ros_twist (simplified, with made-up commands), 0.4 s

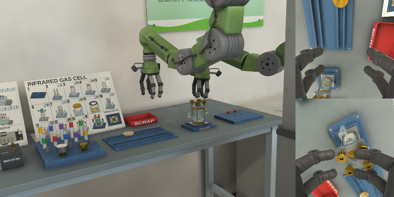R 499 11 137, 5 12 -99, -92 40 0, 28, tips 19 -22 131, 18 22 131, -18 21 130, -18 -22 131. L 562 232 179, 0 0 -100, 100 -1 0, 74, tips 19 45 146, 18 -45 147, -18 -45 146, -18 45 146. Base. Camera -702 881 467, 87 -44 -21, -46 -89 -5

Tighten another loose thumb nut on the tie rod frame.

right_twist: {linear: {x: -0.004, y: 0.013, z: 0.000}, angular: {x: 0.00, y: 0.01, z: 1.81}}
right_gripper: {position: 0.028}
right_thumb: {thumb_x: 0.000, thumb_y: 0.000, thumb_z: 0.000}
right_index: {index_x: 0.000, index_y: 0.000, index_z: 0.000}
right_middle: {middle_x: 0.000, middle_y: 0.000, middle_z: 0.000}
right_ring: {ring_x: 0.000, ring_y: 0.000, ring_z: 0.000}
left_twist: {linear: {x: 0.000, y: 0.000, z: 0.000}, angular: {x: 0.00, y: 0.00, z: 0.00}}
left_gripper: {position: 0.074}
left_thumb: {thumb_x: 0.000, thumb_y: 0.000, thumb_z: 0.000}
left_index: {index_x: 0.000, index_y: 0.000, index_z: 0.000}
left_middle: {middle_x: 0.000, middle_y: 0.000, middle_z: 0.000}
left_ring: {ring_x: 0.000, ring_y: 0.000, ring_z: 0.000}
cmd_vel: {linear: {x: 0.000, y: 0.000}, angular: {z: 0.000}}
